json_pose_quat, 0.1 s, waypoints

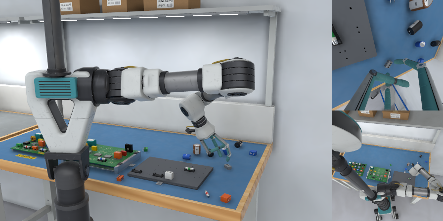R 278 -566 46, 24 -44 -87, 43 -75 50, 61, tips 0 53 154, 25 15 200, -25 14 200. Base. Camera -1045 -452 599, 97 9 -25, 8 -100 -2
{"arm": {"position": [0.278, -0.566, 0.046], "rotation": [0.251, 0.934, 0.246, 0.065], "gripper": 0.061, "thumb": [0.000, 0.053, 0.154], "index": [0.025, 0.015, 0.200], "middle": [-0.025, 0.014, 0.200]}, "base": [0.000, 0.000, 0.000]}

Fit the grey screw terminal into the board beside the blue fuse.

{"arm": {"position": [0.279, -0.576, 0.030], "rotation": [0.248, 0.934, 0.247, 0.066]}}
